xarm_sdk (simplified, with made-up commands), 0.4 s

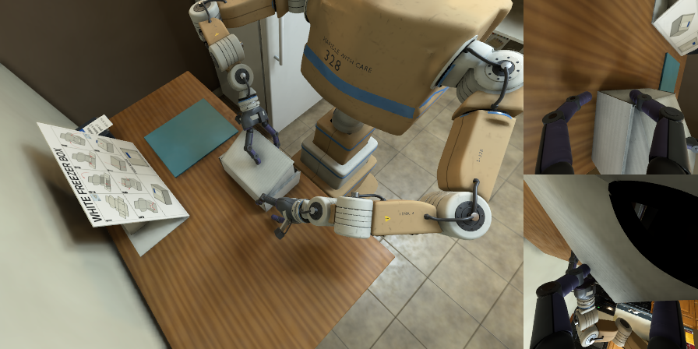R 401 -35 941, 22 66 -72, -95 -1 -30, 60, tips 0 -39 146, 0 38 146. L 509 81 873, 27 -61 -74, 16 -73 66, 57, tips 0 37 146, 0 -37 146. Base. Camera 634 281 1574, -25 -39 -89, -75 66 -8
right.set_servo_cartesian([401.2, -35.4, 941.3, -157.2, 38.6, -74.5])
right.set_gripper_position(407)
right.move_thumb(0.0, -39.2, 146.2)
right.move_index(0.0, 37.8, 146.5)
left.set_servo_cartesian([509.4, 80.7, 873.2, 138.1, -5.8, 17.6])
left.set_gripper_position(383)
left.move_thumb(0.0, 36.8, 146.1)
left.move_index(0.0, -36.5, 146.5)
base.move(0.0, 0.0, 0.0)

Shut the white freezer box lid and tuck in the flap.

right.set_servo_cartesian([395.2, -35.4, 935.2, -152.3, 37.5, -71.5])
right.set_gripper_position(204)
right.move_thumb(0.0, -24.8, 144.6)
right.move_index(0.0, 24.0, 145.0)
left.set_servo_cartesian([509.1, 80.6, 873.3, 138.1, -5.9, 17.6])
left.set_gripper_position(388)
left.move_thumb(0.0, 37.8, 146.1)
left.move_index(0.0, -36.4, 146.2)
